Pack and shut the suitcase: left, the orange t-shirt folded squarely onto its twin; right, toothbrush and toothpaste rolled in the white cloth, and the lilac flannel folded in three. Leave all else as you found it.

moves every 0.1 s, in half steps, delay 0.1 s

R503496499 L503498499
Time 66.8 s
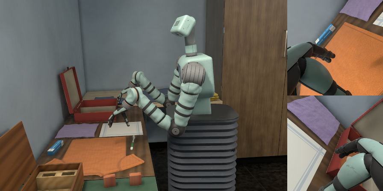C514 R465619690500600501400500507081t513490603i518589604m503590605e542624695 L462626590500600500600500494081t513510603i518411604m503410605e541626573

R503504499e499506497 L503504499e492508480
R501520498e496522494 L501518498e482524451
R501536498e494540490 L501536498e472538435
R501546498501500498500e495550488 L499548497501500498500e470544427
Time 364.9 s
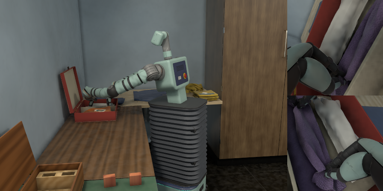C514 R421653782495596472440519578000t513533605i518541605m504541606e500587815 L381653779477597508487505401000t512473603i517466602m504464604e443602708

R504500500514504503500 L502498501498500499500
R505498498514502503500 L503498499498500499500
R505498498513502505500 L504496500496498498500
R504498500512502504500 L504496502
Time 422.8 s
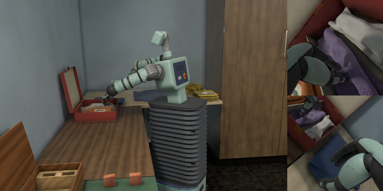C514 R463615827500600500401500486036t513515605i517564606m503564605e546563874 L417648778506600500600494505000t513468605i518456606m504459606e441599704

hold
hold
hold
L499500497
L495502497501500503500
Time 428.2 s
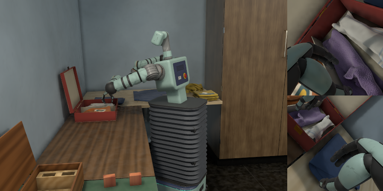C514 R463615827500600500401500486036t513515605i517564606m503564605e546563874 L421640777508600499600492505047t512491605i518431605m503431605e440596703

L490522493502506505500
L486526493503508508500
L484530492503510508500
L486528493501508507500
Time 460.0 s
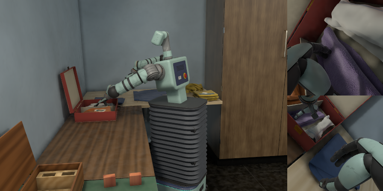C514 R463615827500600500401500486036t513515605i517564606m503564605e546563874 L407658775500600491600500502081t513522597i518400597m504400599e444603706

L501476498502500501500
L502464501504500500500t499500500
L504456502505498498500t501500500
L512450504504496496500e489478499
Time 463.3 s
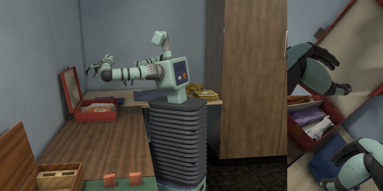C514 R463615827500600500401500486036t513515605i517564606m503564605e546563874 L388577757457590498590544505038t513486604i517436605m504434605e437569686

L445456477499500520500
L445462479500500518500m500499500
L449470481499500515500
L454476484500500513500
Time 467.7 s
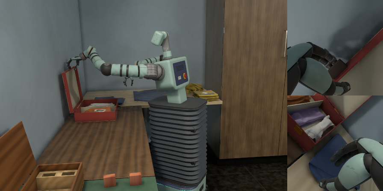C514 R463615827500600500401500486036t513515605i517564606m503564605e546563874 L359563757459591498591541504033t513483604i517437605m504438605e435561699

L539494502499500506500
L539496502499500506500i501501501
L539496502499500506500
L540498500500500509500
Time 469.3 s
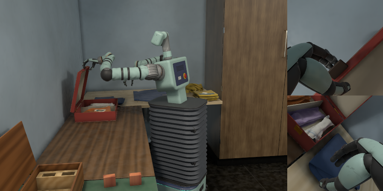C514 R463615827500600500401500486036t513515605i517564606m503564605e546563874 L386565758437578499578563502032t513483604i518438606m504438605e436568687

L518502500500500504500
L515502501500502504500
L512500499
L507498499499500502500
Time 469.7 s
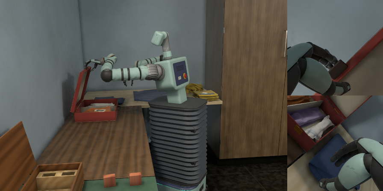C514 R463615827500600500401500486036t513515605i517564606m503564605e546563874 L390567758434575500575566501032t513483604i518438606m504438605e437570686

hold
hold
L511498501499500502500e500496500
L518500500500502504500
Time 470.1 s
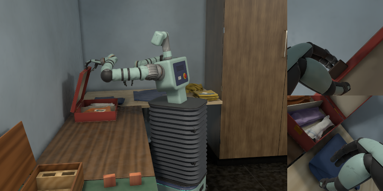C514 R463615827500600500401500486036t513515605i517564606m503564605e546563874 L390567759434575499575566501032t513483604i518438606m504438605e437569687

L522502500502502505500
L525506499501502507500
L527508500500502509500
L530510502499504511500
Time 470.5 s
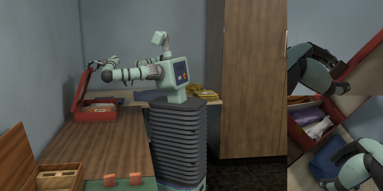C514 R463615827500600500401500486036t513515605i517564606m503564605e546563874 L394568759430572500572570500032t513483604i518438606m504438605e437570686

L535512502499504511500
L538512499499504511500
L540514500502504510500
L539518502502504510500
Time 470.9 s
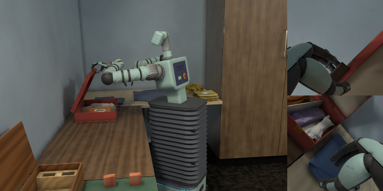C514 R463615827500600500401500486036t513515605i517564606m503564605e546563874 L402571759424565503565576497032t513483604i518438606m504438605e437574685

L540522500499504511500e504524506
L542524501499502511500e502526505
L544526502502502510500
L545526500500504509500
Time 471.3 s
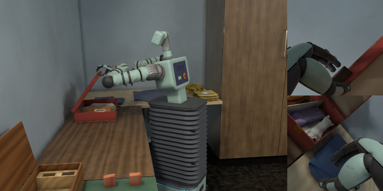C514 R463615827500600500401500486036t513515605i517564606m503564605e546563874 L411576759419559505559581496033t513484604i518438606m504438605e438580685

L544528502500504509500
L544530502501502507500t499499500e513560513
L542534501501502507500e518568513
L539534502501502507500e521560511
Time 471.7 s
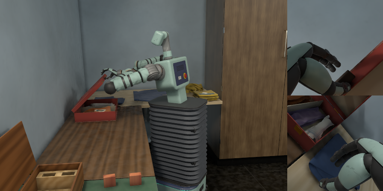C514 R463615827500600500401500486036t513515605i517564606m503564605e546563874 L421584760416553508553585495033t513484604i518438606m504438605e441596688

L538534501499500506500t500498500e521554511
L538534501500500504500e522548509
L536536500500502504500e522546505
L531536500500502504500e522540500
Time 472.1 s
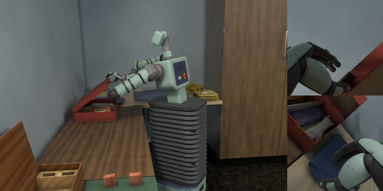C514 R463615827500600500401500486036t513515605i517564606m503564605e546563874 L428592760414550509550586495033t512484605i518438606m504438605e445605690

L525536499501500503500e522536500
L522536500t500498500e525534499
L520534501e524532496
L518532500e524530496
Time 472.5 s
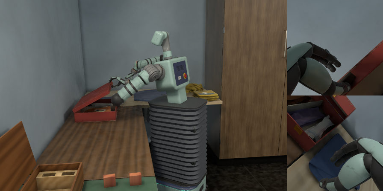C514 R463615827500600500401500486036t513515605i517564606m503564605e546563874 L433600761413549509548587495033t512484605i518438606m504438605e451614690

L516528499t500497500e522526496
L513526500e520524496
L512524499e515516496
L509520500e510510498
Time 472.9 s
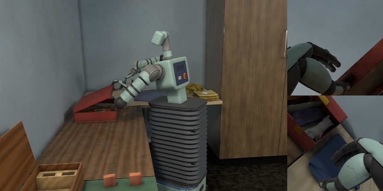C514 R463615827500600500401500486036t513515605i517564606m503564605e546563874 L437607761413549509549587495032t512483605i518438606m504438605e456620689

L507516499t501498499
L507512499
hold
hold
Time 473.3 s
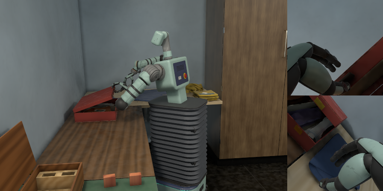C514 R463615827500600500401500486036t513515605i517564606m503564605e546563874 L438611761413549509548587495032t513483604i518438606m504438605e458622688

L501498498t500499500
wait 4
L499496497
hold
hold
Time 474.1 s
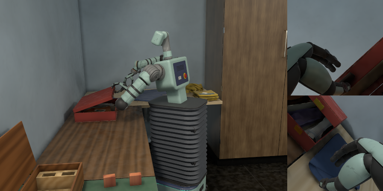C514 R463615827500600500401500486036t513515605i517564606m503564605e546563874 L438611761413549509549587495033t513484604i518438606m504438605e458622688

L503498499t500497500
L503502499
L503506499
L504508500
L504512500
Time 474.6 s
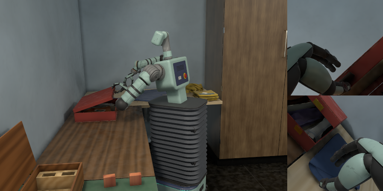C514 R463615827500600500401500486036t513515605i517564606m503564605e546563874 L438612761413549509549587495032t513483605i518438606m504438605e459622687

L504514500
L507516499
L507518499
L507522499
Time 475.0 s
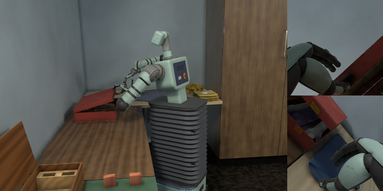C514 R463615827500600500401500486036t513515605i517564606m503564605e546563874 L439616761413549509549587495032t513483605i518438606m504438605e460624687

L507524499
L507524499e503502499
L504524500
L504524500
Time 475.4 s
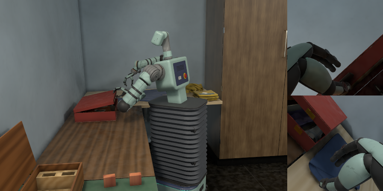C514 R463615827500600500401500486036t513515605i517564606m503564605e546563874 L440622761413549509548587495032t513483605i518438606m504438605e462625686

L505524498
L505524498
L504524500t499498499
L503522499
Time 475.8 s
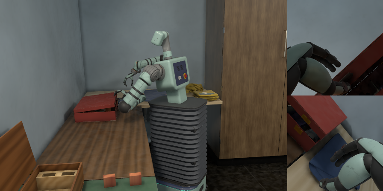C514 R463615827500600500401500486036t513515605i517564606m503564605e546563874 L441628761413549509548587495032t513483605i518438606m504438605e464627686

L501520498499500497500
L503518499
L503516499t500501500
L503512499
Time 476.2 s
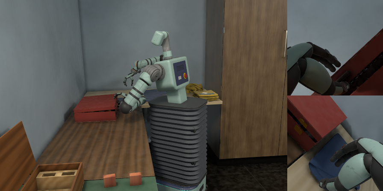C514 R463615827500600500401500486036t513515605i517564606m503564605e546563874 L441633761414550509549587495030t512482604i518438606m504438605e465628686

L501510498t501502501
L501508498e495496502
L501506498i499501499m500501500
Li499502499
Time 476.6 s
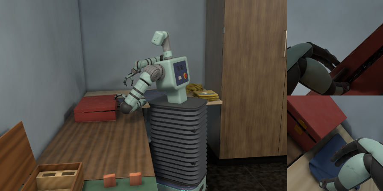C514 R464615827500600500401500486036t513515605i517564606m503564605e546563874 L441636761413549509549587495035t513484605i518436606m503436605e465628686

Li499503499
L498502499m500503500
Li500505500m500504500
hold
L499502497500500496500
L501504498499500493500i500505499m500505499
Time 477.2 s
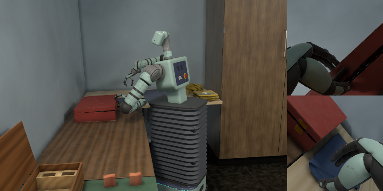C514 R463615827500600500401500486036t513515605i517564606m503564605e546563874 L441636761414549509549587495035t513484605i518436606m503436606e466628686

L501506498499500493500i500506499
L498506499501502494500
L498506499501502494500i500506499m500506499
L501504498499500493500i500506499
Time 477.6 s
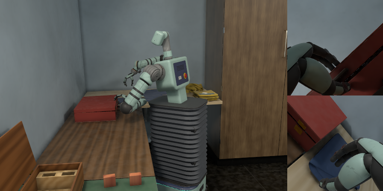C514 R463615827500600500401500486036t513515605i517564606m503564605e546563874 L442637761416553509552585494034t513484605i518437605m503437605e466628685

L501504498499500493500m500505499
L501506498
L501506498500500496500m500505499
L501506498499500493500
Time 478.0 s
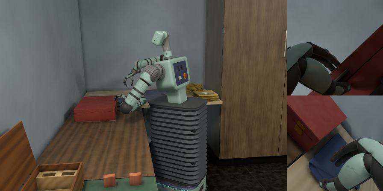C514 R463615827500600500401500486036t513515605i517564606m503564605e546563874 L442637761417555509555583494033t513484605i518438605m503437605e466629685

L501506498499500493500m500506499
L498508499499500493500m500507499
L498510499499500493500
L498510499499500493500m500508499
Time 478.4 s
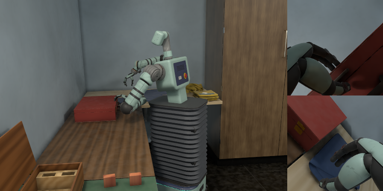C514 R464615827500600500401500486036t513515605i517564606m503564605e546563874 L442638761419558509557582494035t513484605i518437605m503436605e466629685

L498512499500500491500i499508500m500510499
L496514498500502491500i499508499m500510498
L496514498499502493500i499509499m500512498
L495516497i500510499
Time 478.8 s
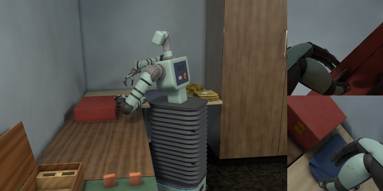C514 R464615827500600500401500486036t513515605i517564606m503564605e546563874 L443638761420560509560580494037t513484605i518435606m503434606e467629685

L495518497i500511499m501514498
L495520497i500512498m501515497
Lm501516497
Li499514498m500517497
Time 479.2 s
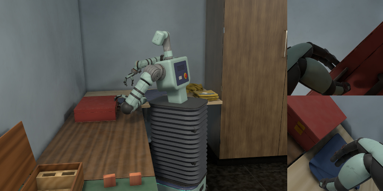C514 R464615827500600500401500486036t513515605i517564606m503564605e546563874 L443638761420560509559580494038t513484605i518434606m503433606e467629685

Li499514497m500518496
Li499515497m500519496
Li500516497m501520495
L495518497499500493500i500516497m501521495
Lm501522495
L494518499500502496500i500517497m501522495
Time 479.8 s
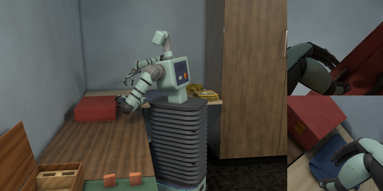C514 R464615827500600500401500486036t513515605i517564606m503564605e546563874 L442638761420559508559581494037t513484605i518435606m504433606e467629685

L492518498m500523494
L492516498500500496500i499517496
L494516499499500497500m500523493
L493514496499502497500
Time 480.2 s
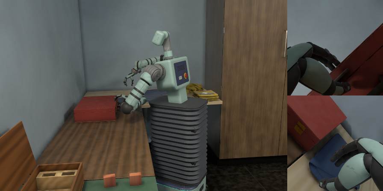C514 R464615827500600500401500486036t513515605i517564606m503564605e546563874 L442638761419557509557582494034t513484605i518438605m503436606e467629685

L493512496499502497500
L496508496500500500500m501521493
L497506496
L497504496501500498500i500511497
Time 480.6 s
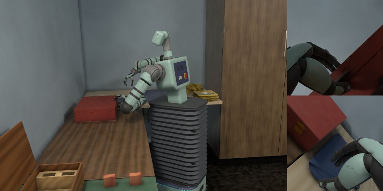C514 R464615827500600500401500486036t513515605i517564606m503564605e546563874 L441637761417554509554584494030t513484605i517442605m504440605e466629685

L499502497500500500500i500509498m500517494
L502500496500500500500i500507499m500515494
L502498496500500500500i500505499m500513494
L502498496i500503500m500511495
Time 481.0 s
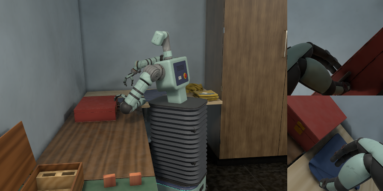C514 R463615827500600500401500486036t513515605i517564606m503564605e546563874 L441636761416553509553585494026t513484605i518446604m504445604e466628685

L504498497502500501500i499500500m500508496
L504498497i499498500m500506497
Lt499498499i500497500m501504498
Lt499497499i500495501m501502499
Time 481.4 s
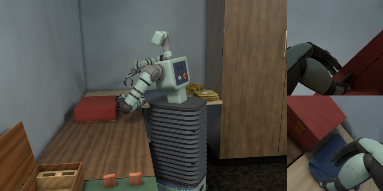C514 R463615827500600500401500486036t513515605i517564606m503564605e546563874 L441636761415552509552585494026t513485605i517445604m503447603e466628685

Li501494501m501500500
Li500495501m500499501
L500496500m500497501
Lt499498500i500498500m499496501e491494504
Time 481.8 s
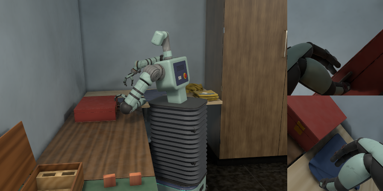C514 R463615827500600500401500486036t513515605i517564606m503564605e546563874 L441636761415553509552585495029t513484604i518439605m504446603e466628685

L501494498m499494501
L503492499m499494501
L503492499t500496500
L501492498
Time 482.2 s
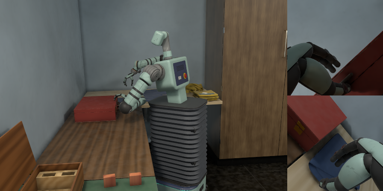C514 R463615827500600500401500486036t513515605i517564606m503564605e546563874 L441635761415553509552585495034t512486605i518438605m503440604e465628685

Lt500494500m500499501
Lt500493499
Lt500491499
hold
Rt500498500i500502500m500502500 L503496499t500495499i500496500m500496500
Rt500492500i500507500m500508500 L505498498499500497500t500501500i500490500m500490500
Rt500487500i500513500m500513500 L510500498500500496500t500509500i500485500m500485500
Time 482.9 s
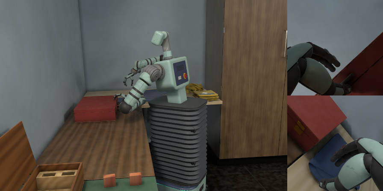C514 R463615827500600500401500486041t513513605i517566606m503566605e546563874 L441635761416553509553585494040t513487604i518434605m503434606e465628685

Rt500483500i500517500m500517500 L513502500499500493500t500517500i500483500m500483500
Rt500482499i500515500m500518500 L514504498499500493500t500521499i500483500m500482500
Rt500486498i500511499m500514500 L514502498499500493500t501520496i500483496m500482497
Ri500507498 L513500500499500493500t500518494i500483493m500484495
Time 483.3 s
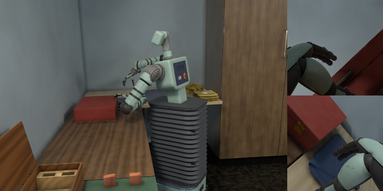C514 R463615827500600500401500486077t513495605i518584606m503584606e546563874 L443636761418557508556583494076t512505605i518416605m503416606e467629685

L513498500500500491500t501518491i500482490m500482490
L514494498498500490500t498519488i500482488m501484489
L516492499498500490500t499513490i500487490
L516490499499500488500t500507494m500492494
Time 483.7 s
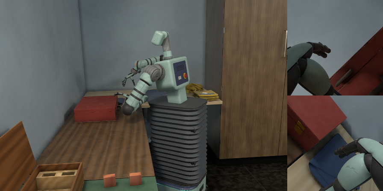C514 R463615827500600500401500486081t513490603i517585605m503589606e546563874 L446636761422562508562578493081t512527594i518395594m503395595e469631686

L513486500499500488500t501503496
L513486500499500488500t501501498m500497498
L513482502499500488500
L512478504497500487500
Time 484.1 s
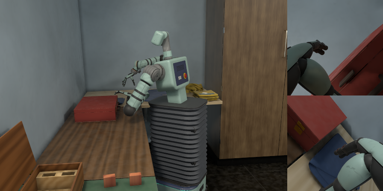C514 R463615827500600500401500486081t513490603i517585605m503589606e546563874 L450633761429570507570571493081t513531589i518390590m503390591e472634687

L511474505498500486500
L510470507500500487500
L510466507500500487500
L510466507498500486500e530520533
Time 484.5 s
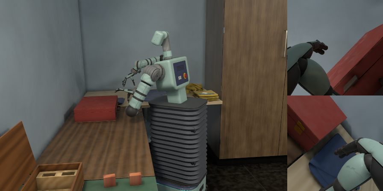C514 R463615827500600500401500486081t513490603i517585605m503589606e546563874 L452627763438578507578563492081t513531589i518390590m504389591e476637693

L510468507499500488500e537522537
L511468505500500491500e537520539
L511468505499500493500e535516542
L511468505498500495500e532512543
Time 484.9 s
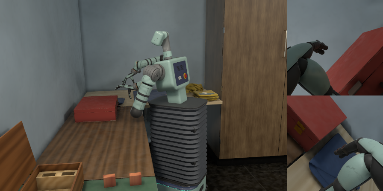C514 R463615827500600500401500486081t513490603i517585605m503589606e546563874 L454622764444583506582556491081t513531589i518390590m504389591e483641699

L511468505498500495500e531508545
L511470505501500494500
L511472505501500494500
L511472505500500496500
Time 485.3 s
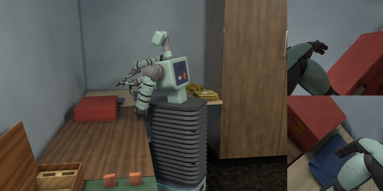C514 R463615827500600500401500486081t513490603i517586605m503589606e546563874 L456615766449586506585552491081t513531589i518390590m504389591e490643709

L509474504500500496500
L507476504500500496500
L507478504499500497500
L508482502499500497500
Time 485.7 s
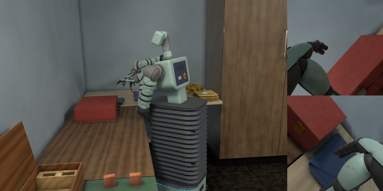C514 R463615827500600500401500486081t513490603i517586605m503589606e546563874 L458610768452588505587548490081t513531589i518390590m504389591e495642719

L506484501499500497500
L504486500499500497500e497494519
L503492499
hold
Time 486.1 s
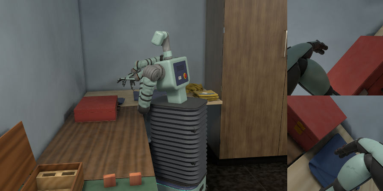C514 R463615827500600500401500486081t513490603i517586605m503589606e546563874 L459607768454589505588546490081t513531589i518390590m504389591e495641723

hold
hold
hold
hold
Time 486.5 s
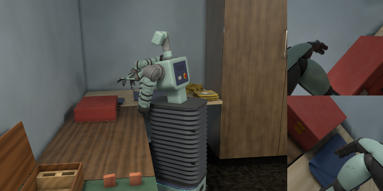C514 R463615827500600500401500486081t513490603i517586605m503589606e546563874 L459608768454589505588547490081t513531589i518390590m504389591e495641723

hold
hold
hold
hold
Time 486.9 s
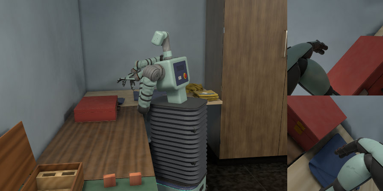C514 R463615827500600500401500486081t513490603i517587605m503589606e546563874 L459608768454589505588547490081t513531589i518390590m504389591e495641723

done
